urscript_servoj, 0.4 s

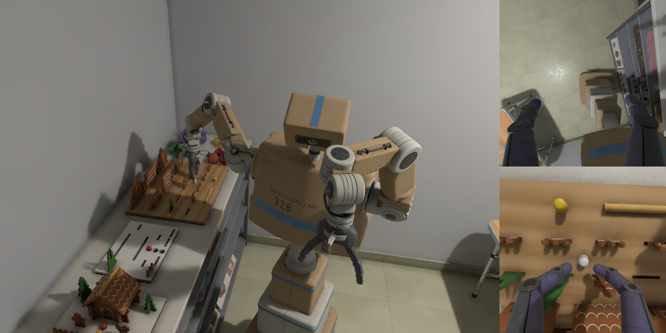R joints 55 139 -131 82 -26 33 26, -211 -662 66, 0 0 -100, 95 30 0, 32, tips 0 -25 146, 0 24 147. L joints 155 -2 -146 73 -67 76 -124, 398 187 400, 0 0 -100, 0 -100 0, 126, tips 0 75 146, 0 -74 147. Torso joints 538. Base. Camera 1103 314 1094, -76 -39 -51, -47 88 3
servoj([0.9647, 2.4275, -2.2842, 1.4393, -0.4476, 0.5729, 0.4479]) # right
rq_move(190) # right
set_thumb([0.000, -0.025, 0.146]) # right
set_index([0.000, 0.024, 0.147]) # right
servoj([2.7052, -0.0318, -2.5461, 1.2718, -1.1677, 1.3308, -2.1696]) # left
rq_move(0) # left
set_thumb([0.000, 0.075, 0.146]) # left
set_index([0.000, -0.074, 0.147]) # left
set_torso([0.538])
set_base([0.000, 0.000, 0.0000])

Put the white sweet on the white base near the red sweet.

servoj([0.9748, 2.4210, -2.2899, 1.4358, -0.4474, 0.5664, 0.4496]) # right
rq_move(189) # right
set_base([0.000, 0.000, 0.0001])
